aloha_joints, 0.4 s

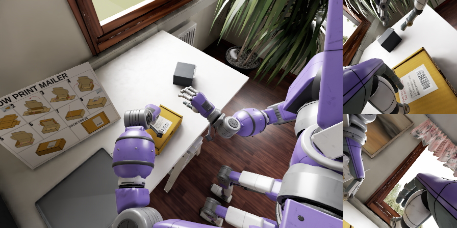R joints 24 32 -42 131 108 63 -109, 468 -148 898, 84 -24 -49, 50 1 86, 31, tips 15 24 125, 21 70 125, 4 70 125, -12 70 122. L joints 93 28 -73 89 75 -57 -29, 544 -12 821, 14 4 -99, -16 99 2, 31, tips 15 -24 125, 20 -70 126, 4 -70 125, -12 -71 121. Torso joints 379. Base. Camera 302 250 1464, 26 -46 -85, -85 -53 3
[1.617, 0.485, -1.270, 1.553, 1.312, -0.996, -0.509, 0.33, 0.015, -0.024, 0.125, 0.020, -0.070, 0.126, 0.004, -0.070, 0.125, -0.012, -0.071, 0.121, 0.426, 0.556, -0.738, 2.286, 1.880, 1.098, -1.894, 0.32, 0.015, 0.024, 0.125, 0.021, 0.070, 0.125, 0.004, 0.070, 0.125, -0.012, 0.070, 0.122, 0.379, 0.000, 0.000, 0.000]

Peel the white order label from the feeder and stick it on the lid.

[1.582, 0.528, -1.283, 1.666, 1.249, -0.990, -0.427, 0.33, 0.015, -0.024, 0.125, 0.021, -0.070, 0.126, 0.004, -0.070, 0.125, -0.012, -0.072, 0.121, 0.425, 0.556, -0.739, 2.286, 1.879, 1.098, -1.893, 0.33, 0.015, 0.024, 0.125, 0.021, 0.070, 0.125, 0.004, 0.070, 0.126, -0.012, 0.070, 0.122, 0.379, 0.000, 0.000, 0.000]
